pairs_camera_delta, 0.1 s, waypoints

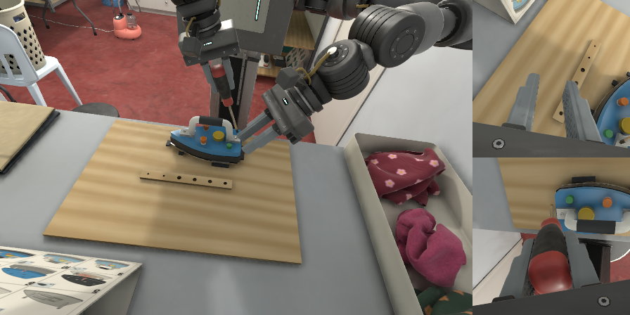R -31 -166 530, 23 61 76, -97 20 13, 29. L 21 -32 468, -76 55 36, -26 -75 61, 26. Camera 1367, 11 -65 -75

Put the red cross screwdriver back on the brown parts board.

R: position x=-28 y=+17 z=-16 rotation rx=+1.1 ry=+4.3 rz=-9.3 grip=-28 | L: position x=-12 y=-26 z=+19 rotation rx=-0.1 ry=-0.1 rz=-0.1
